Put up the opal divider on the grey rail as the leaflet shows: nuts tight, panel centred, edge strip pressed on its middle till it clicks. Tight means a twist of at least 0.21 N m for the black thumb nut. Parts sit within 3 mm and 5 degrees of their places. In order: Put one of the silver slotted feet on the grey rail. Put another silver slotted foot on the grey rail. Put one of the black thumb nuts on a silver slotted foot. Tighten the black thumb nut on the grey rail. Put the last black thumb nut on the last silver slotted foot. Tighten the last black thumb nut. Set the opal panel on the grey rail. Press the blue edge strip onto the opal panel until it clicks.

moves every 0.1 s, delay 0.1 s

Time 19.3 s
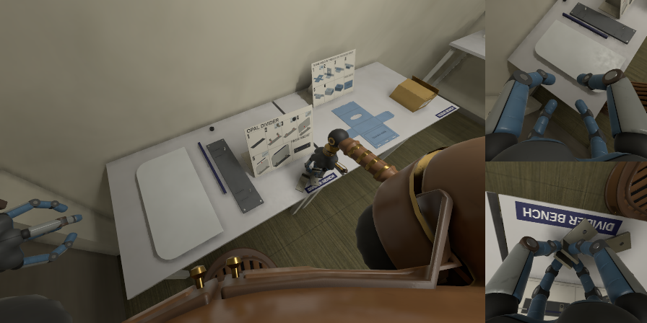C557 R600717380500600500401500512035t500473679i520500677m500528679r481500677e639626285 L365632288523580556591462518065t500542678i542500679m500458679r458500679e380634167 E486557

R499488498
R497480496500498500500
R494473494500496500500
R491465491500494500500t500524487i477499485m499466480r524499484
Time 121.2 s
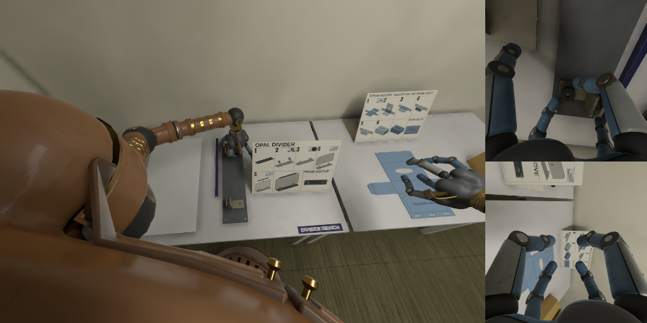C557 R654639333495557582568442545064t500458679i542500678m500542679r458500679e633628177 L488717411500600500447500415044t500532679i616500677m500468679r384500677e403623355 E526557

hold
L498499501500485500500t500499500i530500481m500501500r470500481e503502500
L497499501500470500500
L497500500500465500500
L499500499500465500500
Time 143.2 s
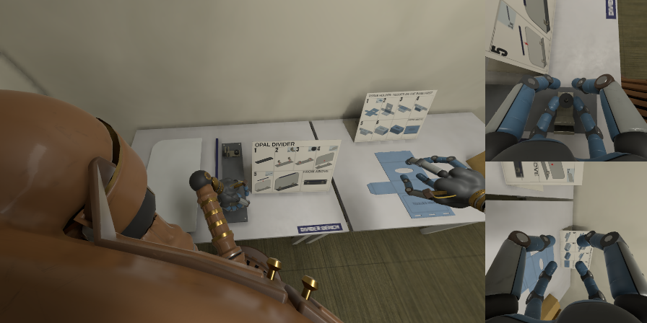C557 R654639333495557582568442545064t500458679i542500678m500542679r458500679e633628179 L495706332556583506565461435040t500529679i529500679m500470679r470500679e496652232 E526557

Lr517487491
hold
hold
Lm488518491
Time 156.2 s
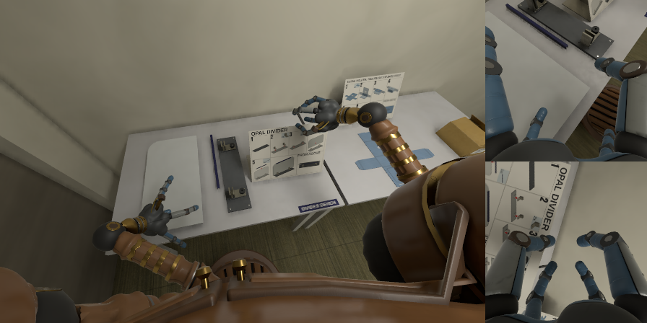C556 R564639409447557562527442577064t500458679i542500678m500542679r458500679e640628273 L427691317543574551588453495139t500583679i646500657m500425679r354500658e489658238 E489556

Lt500492500m500512500
Lt500492500m500512500
Lt500491500m500512500
Lt500489500m500513500
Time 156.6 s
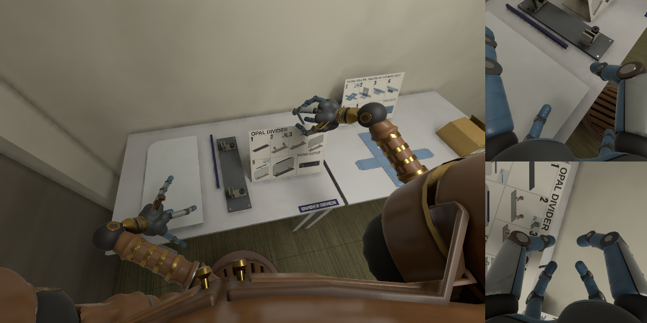C556 R564639409447557562527442577064t500458679i542500678m500542679r458500679e640628273 L427691317543574551588453495111t500571679i646500657m500441679r354500658e489658238 E489556

Lt500488500m500513500
Lt500488500m500513500
Lt500487500m500506500
Lt500487500m500505500
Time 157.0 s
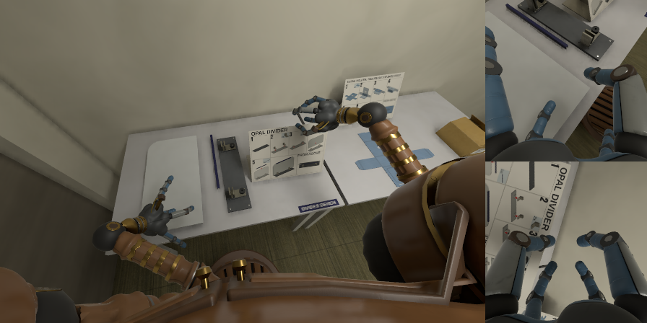C556 R564639409447557562527442577064t500458679i542500678m500542679r458500679e640628273 L427691317543574551588453495084t500558679i646500657m500455679r354500658e489658238 E489556

Lt500487500
Lt500497499m500506498
Lt500490496i495500504m500517493r503500502
Lt500499500i500499500m500501500r500499500
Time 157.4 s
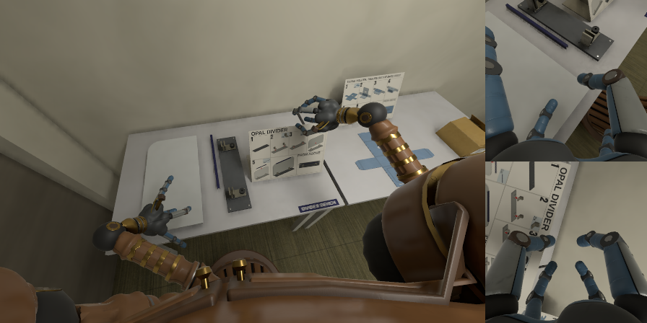C556 R564639409447557562527442577064t500458679i542500678m500542679r458500679e640628273 L427691317543574551588453495062t500544679i646500658m500462678r354500658e489658238 E489556

Lt500492498i497500502m500508497r501500501
Lt500487495i493500505m500514493r507500506
Lt500500501i502500498m500493502r499500499
hold
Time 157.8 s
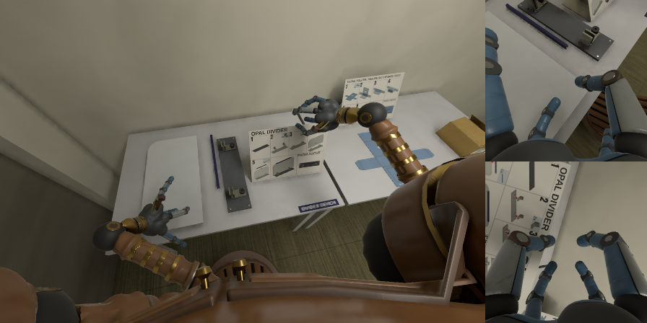C556 R564639409447557562527442577064t500458679i542500678m500542679r458500679e640628273 L427691317543574551588453495041t500534675i641500661m500473674r357500660e489658238 E489556

Lt500508504i505500497
Li502500498
L499499500
L499498502501501500500
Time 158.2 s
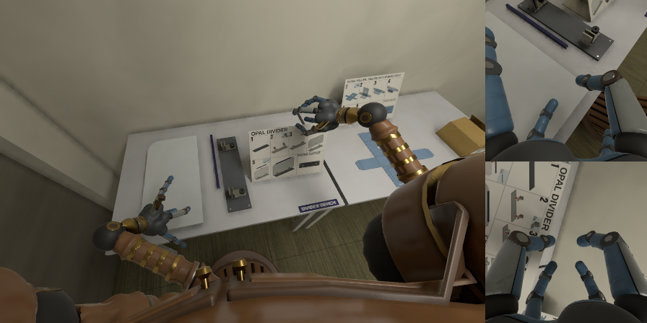C556 R564639409447557562527442577064t500458679i542500678m500542679r458500679e640628273 L427691317543574551588453495059t500539679i646500658m500461678r354500657e489658238 E489556

L499498503501502501500
L499498505501503502500e493504495
L499496508502503502500e490505495
L500495510503504502500
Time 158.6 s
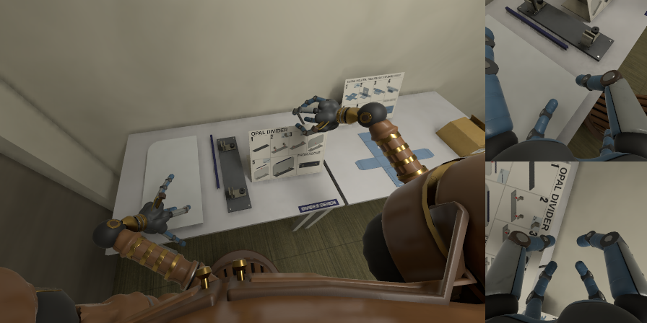C556 R564639409447557562527442577064t500458679i542500678m500542679r458500679e640628272 L427690319543574551589454492059t500540679i646500657m500461678r354500657e487659237 E489556

L500495512503505502500
L501494514503506502500
L502493515503507503500
L503492516503507503500
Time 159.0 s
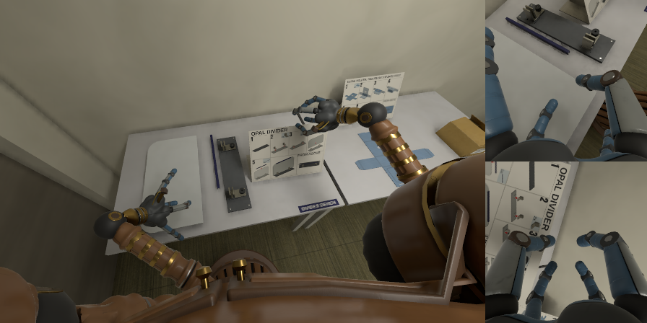C556 R564639409447557562527442577064t500458679i542500678m500542679r458500679e640628273 L428688326545574550589458482059t500540679i646500657m500461678r354500657e479663236 E489556

L504491517504508504500e480508497
L506491519505509504500e478509496
L508490520505509504500
L510490520504510504500
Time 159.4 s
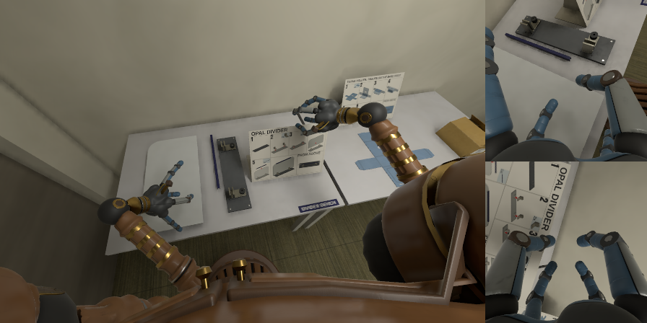C556 R564639409447557562527442577064t500458679i542500678m500542679r458500679e640628272 L430684335547574548588465468059t500540679i646500657m500461678r354500657e470667236 E489556

L513490520504511504500
L515490520505512504500
L517489519505512505500
L520489518505513505500
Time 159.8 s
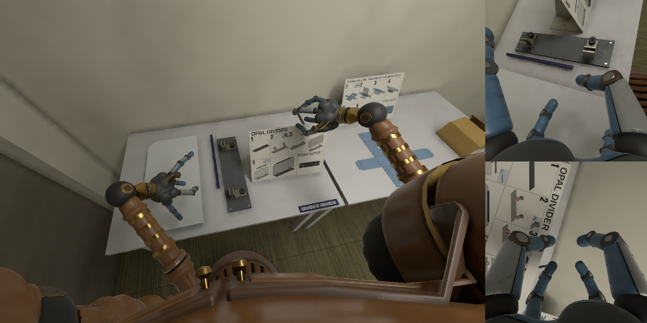C556 R564639409447557562527442577064t500458679i542500678m500542679r458500679e640628272 L437680344549575544583474451059t500540679i646500657m500461678r354500657e458670237 E489556

L522490517505514505500
L524491515504514505500
L527492514504514505500
L529494512504515505500
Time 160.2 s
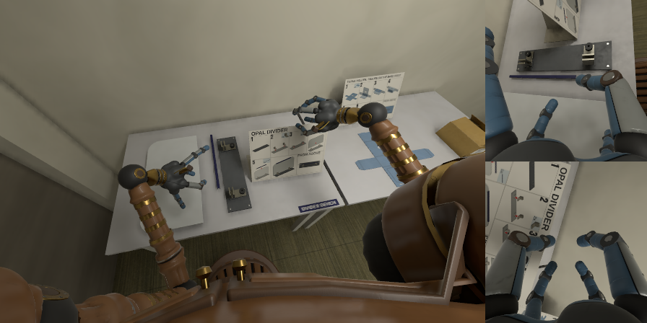C556 R564639409447557562527442577064t500458679i542500678m500542679r458500679e640628272 L448676351551577537573484433059t500540679i646500657m500461678r354500657e444672241 E489556

L529495509504515506500
L530496506503515506500
L531498503503515506500
L531500501502515506500
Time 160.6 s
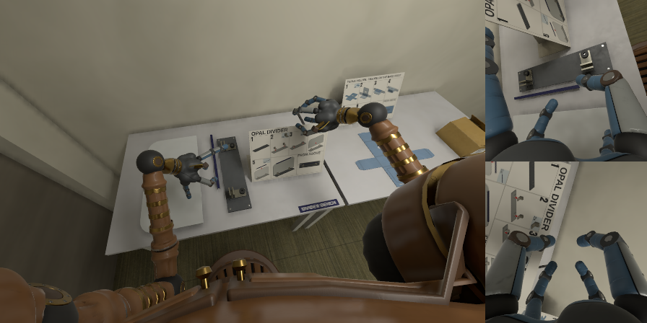C556 R564639408447557562527442577064t500458679i542500678m500542679r458500679e640628272 L461674355551581529556494418059t500540679i646500657m500461678r354500657e430672247 E489556

L531501499502515506500e469495519
L529503496502515506500e470494520
L527506494502515506500e472493521
L526508492501515507500e473492522
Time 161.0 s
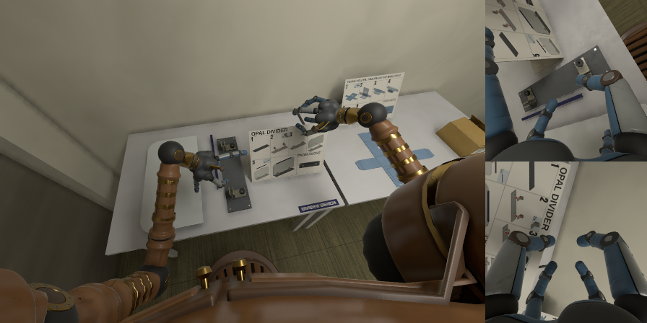C556 R564640408447557562527442577064t500458679i542500678m500542679r458500679e640628272 L473676355548586520539500408059t500540679i646500657m500461678r354500657e420670254 E489556

L524509490501515507500e474490524
L522510488501514507500e476489524
L519511487500513507500e478488524
L516512487500513507500e480487525
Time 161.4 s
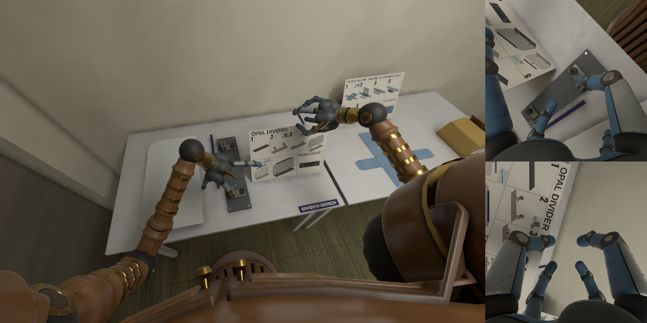C556 R564639408447557562527442577064t500458679i542500678m500542679r458500679e640628272 L486681350539591511515505401059t500540679i646500657m500461678r354500657e407665266 E489556

L514513486500512507500e481486525
L511514486500512508500e483486525
L508514487500511508500e485486524
L506514487500510507500e487486523
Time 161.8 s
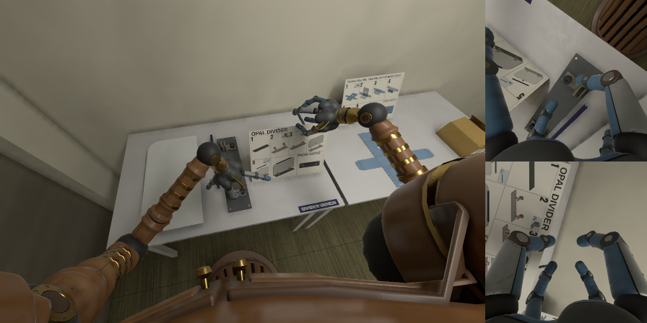C556 R564640408447557562527442577064t500458679i542500678m500542679r458500679e640628272 L491687344529596504495506400059t500540679i646500657m500461678r354500657e399659277 E489556

L504514487500510507500e488485522
L501513488500509507500e490485522
L499513490500508506500e491486521
L498512491500508506500e493487520
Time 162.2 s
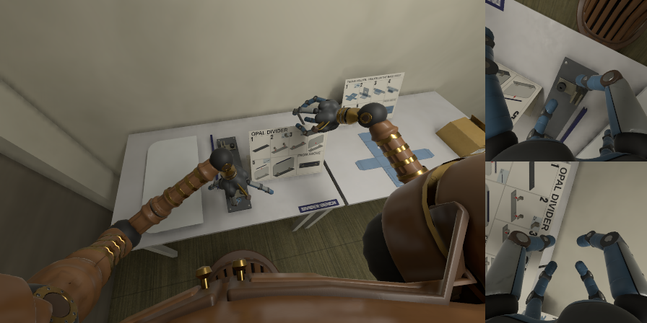C556 R564640408447557562527442577064t500458679i542500678m500542679r458500679e640628272 L493694339518598501481505402059t500540679i646500657m500461678r354500657e394653286 E489556

L497511491500507506500e495487519
L496510492500506506500e496487517
L496509494500505505500e497488515
L496508494500505505500e498489514
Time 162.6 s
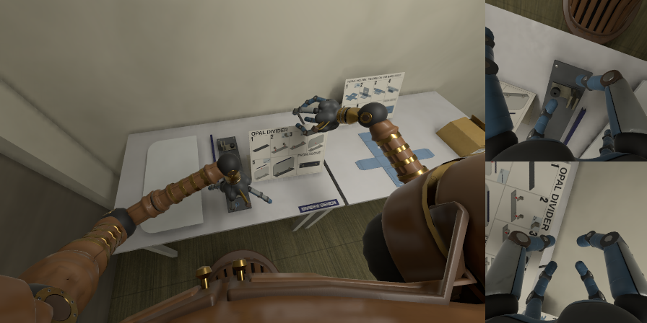C556 R564639408447557562527442577064t500458679i542500678m500542679r458500679e640628272 L491698336510600500471503404059t500540679i646500657m500461678r354500657e392649291 E489556

L495507495500504504500e498491513
L495506496500504503500e498492511
L495504497500503503500e499493509
L496503497500502503500e500494507
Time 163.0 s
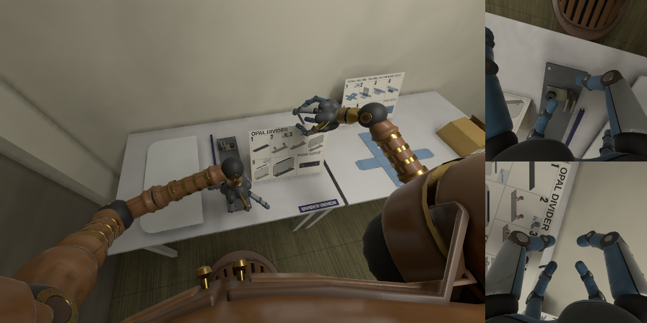C556 R564639408447557562527442577064t500458679i542500678m500542679r458500679e640628272 L489702334502600500464501407059t500540679i646500657m500461678r354500657e391644297 E489556

L497502497e501496505
L498501498500501501500
hold
hold
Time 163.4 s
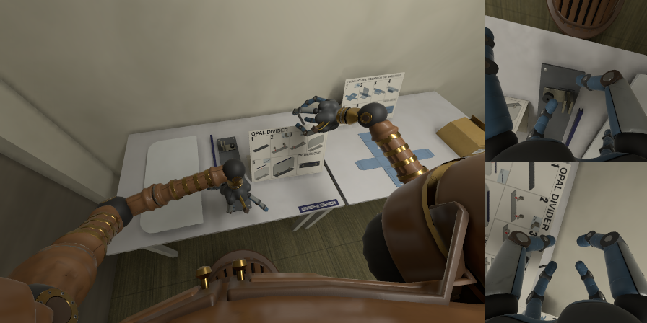C556 R564640408447557562527442577064t500458679i542500678m500542679r458500679e640628272 L488703334500600500463500407059t500540679i646500657m500461678r354500657e391643299 E489556

L500504499
L500508499
L499513499
L499517499
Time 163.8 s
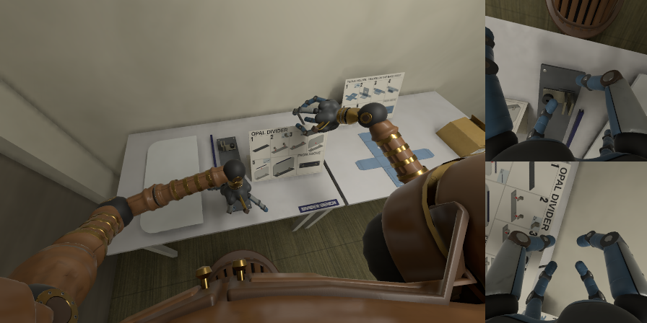C556 R564640408447557562527442577064t500458679i542500678m500542679r458500679e640628272 L488705334500600500462500407059t500540679i646500657m500461678r354500657e391643298 E489556

L500518499
L499517501500500499500
L496514510
L493510519e501495507
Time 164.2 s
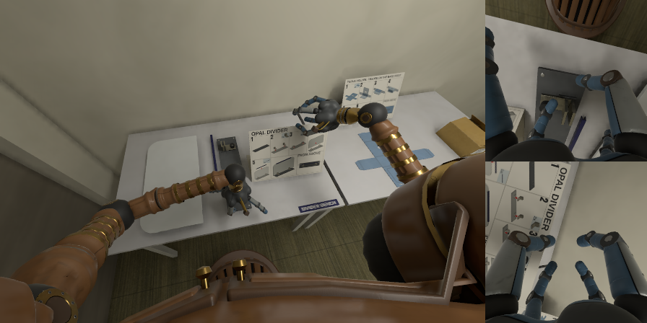C556 R564640408447557562527442577064t500458679i542500678m500542679r458500679e640628272 L488713334500600500462500407059t500540679i646500657m500461678r354500657e391645296 E489556

L495505520
L498503519m498491504
L504502516m500486506
L511501513m503483506
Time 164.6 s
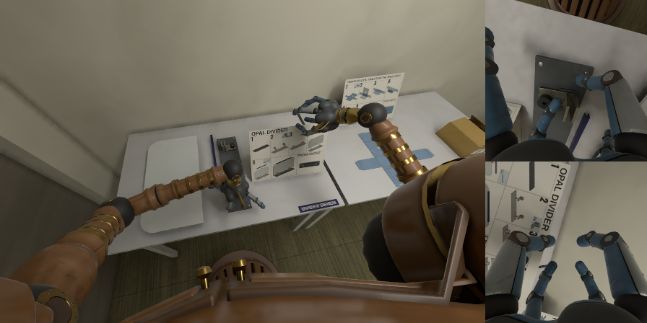C556 R564640409447557562527442577064t500458679i542500678m500542679r458500679e640628272 L487716344500600500462500407051t500540679i646500657m496469676r354500657e393643300 E489556

L516500506m505486504
L518499499m506490503
L516498492m506495501
L513499487m504501500
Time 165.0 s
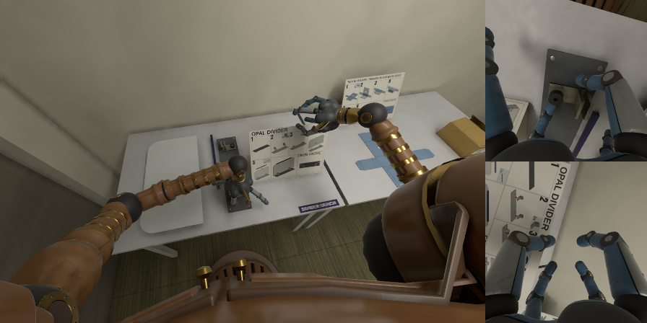C557 R564640408447557562527442577064t500458679i542500678m500542679r458500679e640628271 L493716346500600500463500407067t500540679i646500657m498453681r354500657e398643302 E489556

L506499484m500506498e503502500
L501499483500500500500m499507498
L494499484m498507498
L488499486m498508498
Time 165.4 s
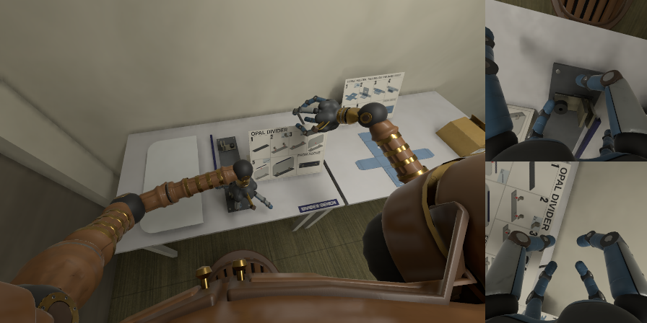C556 R564639408447557562527442577064t500458679i542500678m500542679r458500679e640628272 L496716340500600500462500407065t500540679i646500657m502455680r354500657e398645300 E489556

L484499491m496507498
L482500498m495505498
R499499499 L482500505m494503499
L485501512m493499501
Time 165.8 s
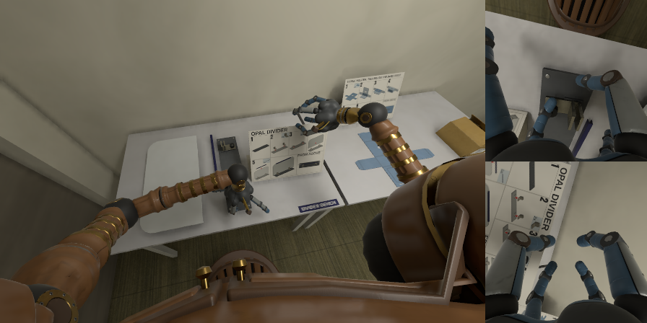C556 R564639408447557562527442577064t500458679i542500678m500542679r458500679e640628272 L491716337501600500462500408056t500540679i646500657m504464677r354500657e393645298 E489556

L490501516m493495502
L497501517m494490504
L504501516m497487504
L511501512m500486504e513495513
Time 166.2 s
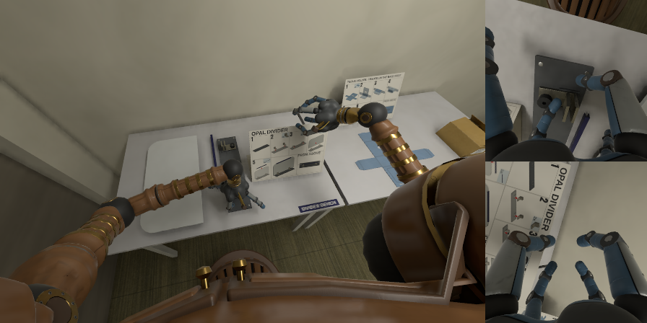C556 R564639409447557562527442577064t500458679i542500678m500542679r458500679e640628272 L487716343500600500462500407051t500540679i646500657m496470676r354500657e392644299 E489556

L515500507m501489503
L517499500m502492502
L516499493m503495502
L512500488m504500501
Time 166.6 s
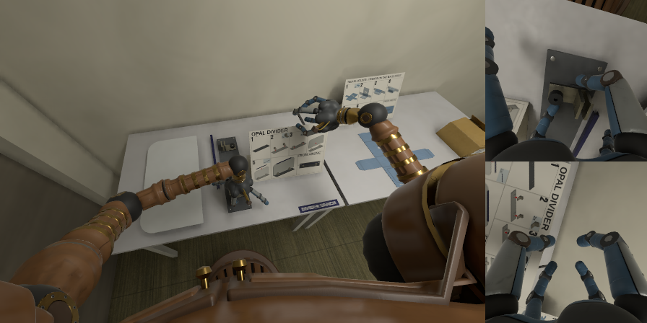C557 R564640408447557562527442577064t500458679i542500678m500542679r458500679e640628271 L493716346500600499463499407065t500540679i646500657m492455680r354500657e398643303 E489556

L506500484m505503500
L501500481m506507499
L495500482m507511497
L488499485m504513497
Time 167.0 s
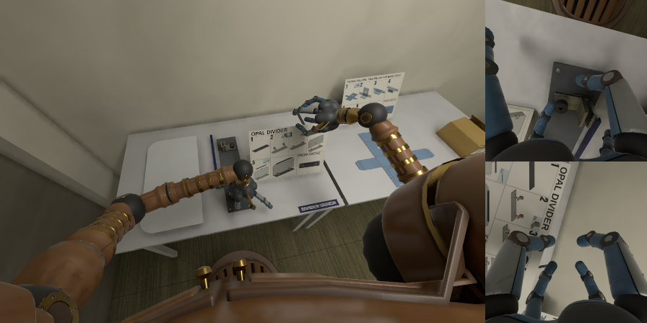C557 R564640408447557562527442577064t500458679i542500678m500542679r458500679e640628271 L496717340500600500462500407071t500540679i646500657m499449682r354500657e399645301 E489556

L484499491m501513496e486499495
L482500498m498510497
L482500505m497507498
L484500511m492502500
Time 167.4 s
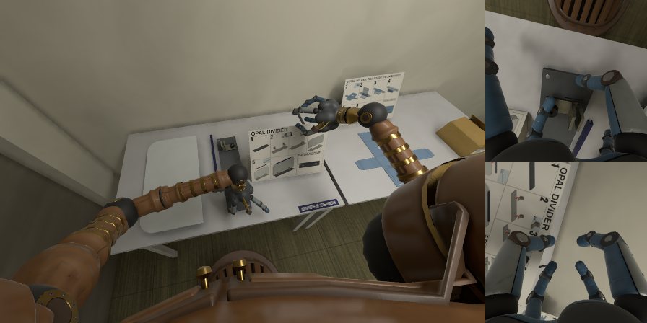C556 R564639408447557562527442577064t500458679i542500678m500542679r458500679e640628272 L490716337501600500462500408054t500540679i646500657m508466676r354500657e392644298 E489556

L489501516m491496502
L496501518m491491503
L504501517m493486505
L510502514m497483506
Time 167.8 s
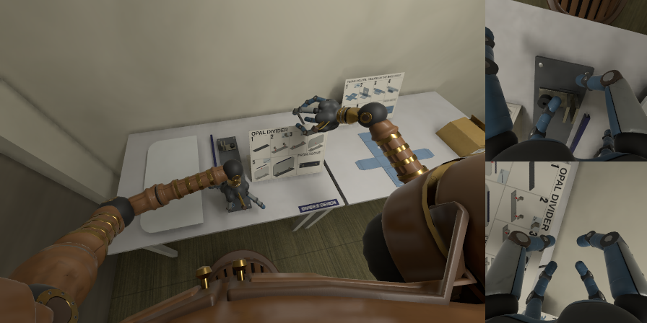C556 R564639409447557562527442577064t500458679i542500678m500542679r458500679e640628272 L487716343500600500462500407046t500540679i646500657m499474674r354500657e392643299 E489556

L515501507m501482506
L517500500m502486504
L516499493m504491503e512499506
L513499487m505497501
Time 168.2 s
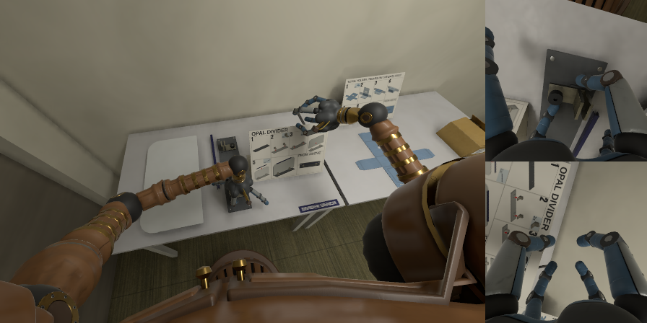C557 R564639408447557562527442577064t500458679i542500678m500542679r458500679e640628271 L492716346500600499463499407065t500540679i646500657m492455680r354500657e398643302 E489556

L507499484m505502500
L501500482m506506499
L494499484m506508498
L488500486m503510498
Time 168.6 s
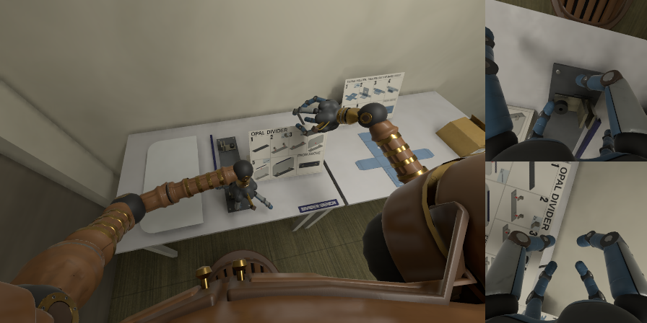C556 R564640408447557562527442577064t500458679i542500678m500542679r458500679e640628272 L496717340500600500462500407071t500540679i646500657m500450682r354500657e399645301 E489556

L485500492m500512497
L482499498m498511497
L482499505m496509497
L484501511m493504499e492494504
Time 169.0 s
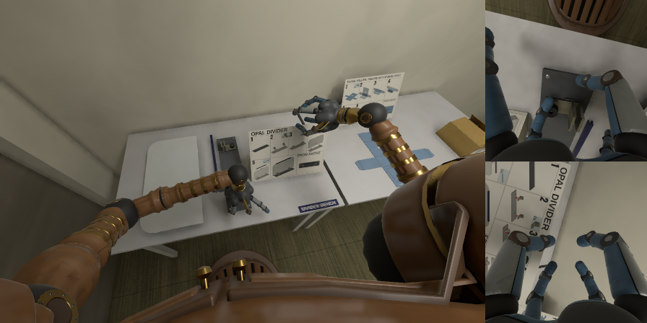C556 R564640408447557562527442577064t500458679i542500678m500542679r458500679e640628272 L491717337501600500462500408059t500540679i646500657m510461678r354500657e393645297 E489556

L490501516m492498501
L496501519m491492504
L504502517m492487506
L510502514m493482507
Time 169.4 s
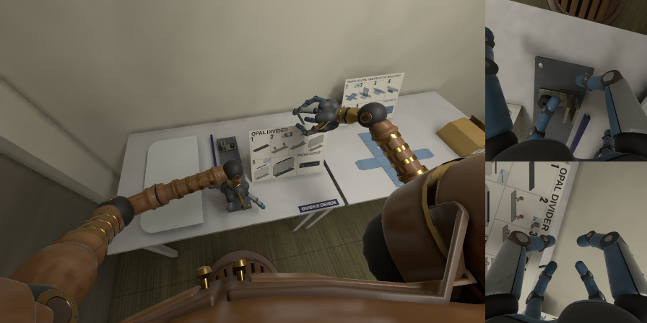C556 R564639409447557562527442577064t500458679i542500678m500542679r458500679e640628272 L487716343500600500462500408045t500540679i646500657m502475673r354500657e392643300 E489556

L516501508m498479508
L518500501m500482505
L517499493m502488503
L513500487m504495501
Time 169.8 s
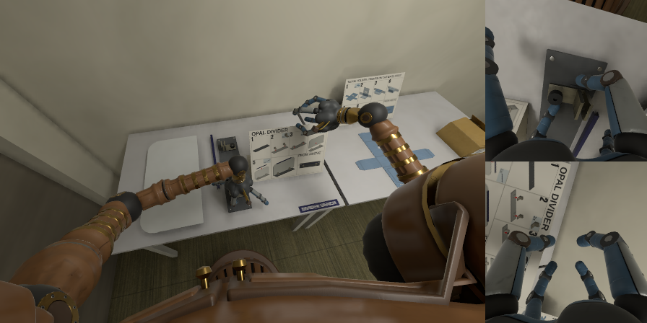C557 R564640408447557562527442577064t500458679i542500678m500542679r458500679e640628271 L493717346500600499463499407067t500540679i646500657m492454681r354500657e399643303 E489556

L507499484m504500500
L501499483m505505499
L494499484m506509498e493501495
L489500486m505512497e489500494
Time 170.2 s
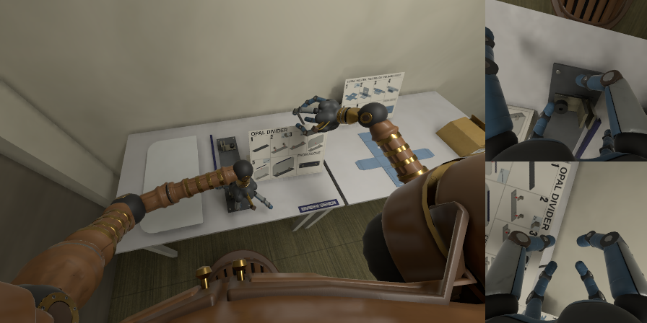C556 R564639408447557562527442577064t500458679i542500678m500542679r458500679e640628272 L496717340500600500462500407074t500540679i646500657m497447682r354500657e399645301 E489556

L484500491m502515497e487499494
L481500498m498514497
L482500505m497511497
L483500512m490506498
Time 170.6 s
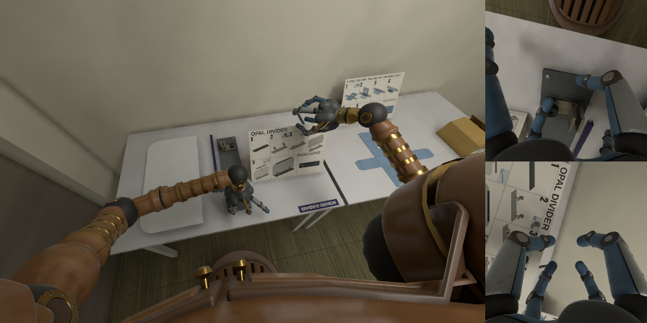C556 R564639408447557562527442577064t500458679i542500678m500542679r458500679e640628272 L490717337501600500461500408057t500540679i646500657m510464678r354500657e392644298 E489556

L489501517m489499501
L496501518m489493503
L504502516m492488505
L510502514m496485506
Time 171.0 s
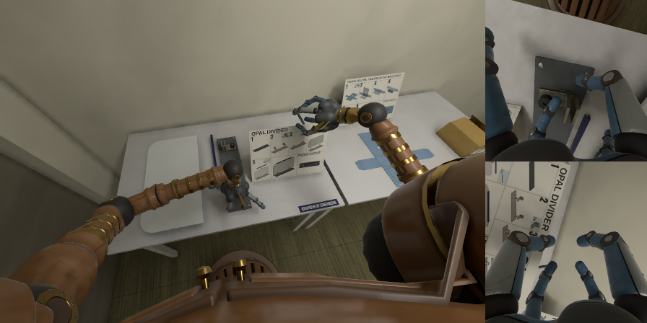C556 R564639409447557562527442577064t500458679i542500678m500542679r458500679e640628272 L487716343500600500462500408046t500540679i646500657m499474674r354500657e392643300 E489556

L515501508m500483506
L516500502m502485505
L511499499m505489503
L504499498m506495501
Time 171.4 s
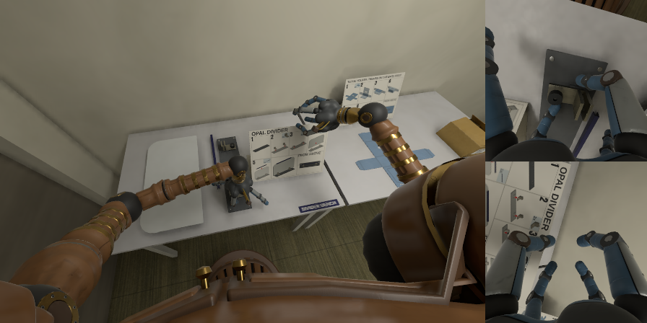C557 R564639408447557562527442577064t500458679i542500678m500542679r458500679e640628271 L492717346500600499463499407063t500540679i646500657m490457679r354500657e398643302 E489556

Lm508501500
Lm505505499
Lm503507498
Lm501507498
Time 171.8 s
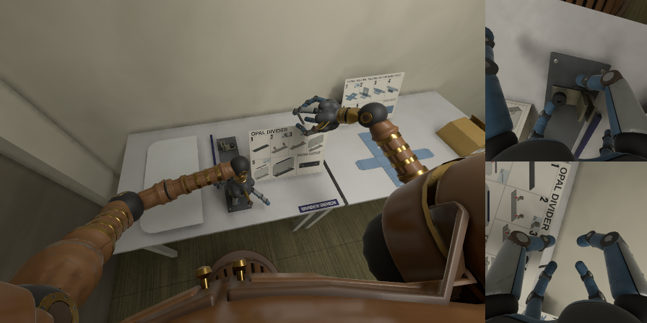C556 R564639408447557562527442577064t500458679i542500678m500542679r458500679e640628272 L493717346500600500462500407066t500540679i646500657m499454681r354500657e398643303 E489556

L503499496m501507498
L507499491m501508498
L508499486m502509498e505501501
L505499483m502510497e502501499
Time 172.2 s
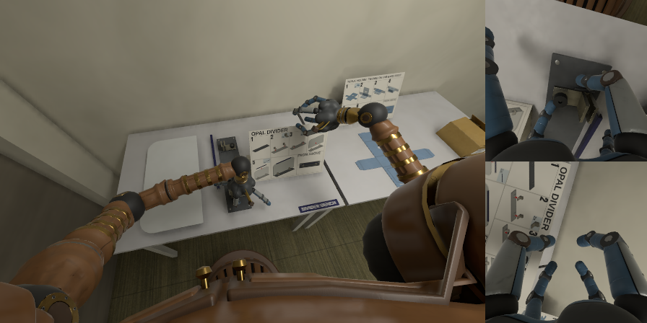C557 R564639408447557562527442577064t500458679i542500678m500542679r458500679e640628271 L495717345500600500463500407065t500540679i646500657m498455680r354500657e399643302 E489556

L500499482m501511496
L494499484m499511496
L488500488
L485500492m497503499
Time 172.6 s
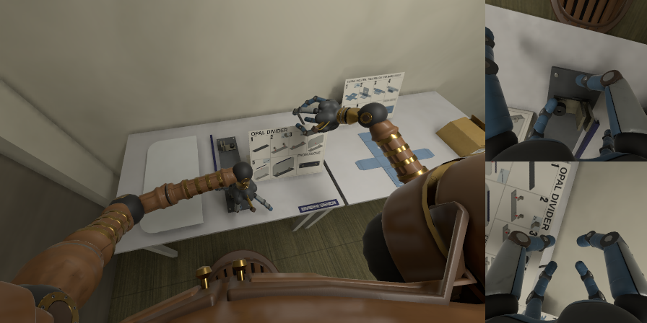C556 R564639408447557562527442577064t500458679i542500678m500542679r458500679e640628272 L495717339500600500462500407057t500540679i646500657m503464677r354500657e398645300 E489556

L484500497m497500500
L484500503m495498501
L486500508m495496502
L489500513m494493503
